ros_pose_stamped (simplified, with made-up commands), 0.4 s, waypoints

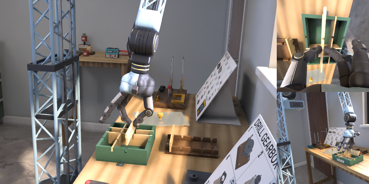R 400 -503 113, -12 0 -99, -99 -2 12, 0, tips 0 -13 175, 30 99 175, 0 10 178, -30 99 175. Camera 607 -1576 516, -17 95 -26, 98 18 2
pose: {position: {x: 0.4000, y: -0.5030, z: 0.1129}, orientation: {x: 0.713, y: -0.699, z: -0.043, w: 0.041}}
gripper: {position: 0.0000}
thumb: {thumb_x: 0.0000, thumb_y: -0.0131, thumb_z: 0.1751}
index: {index_x: 0.0303, index_y: 0.0991, index_z: 0.1750}
middle: {middle_x: 0.0000, middle_y: 0.0095, middle_z: 0.1775}
ring: {ring_x: -0.0303, ring_y: 0.0988, ring_z: 0.1752}

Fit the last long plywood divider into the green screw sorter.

pose: {position: {x: 0.3974, y: -0.4936, z: 0.1046}, orientation: {x: 0.709, y: -0.703, z: -0.024, w: 0.051}}
thumb: {thumb_x: 0.0000, thumb_y: 0.0065, thumb_z: 0.1649}
index: {index_x: 0.0303, index_y: 0.0989, index_z: 0.1752}
middle: {middle_x: 0.0000, middle_y: -0.0215, middle_z: 0.1596}
ring: {ring_x: -0.0303, ring_y: 0.0987, ring_z: 0.1753}
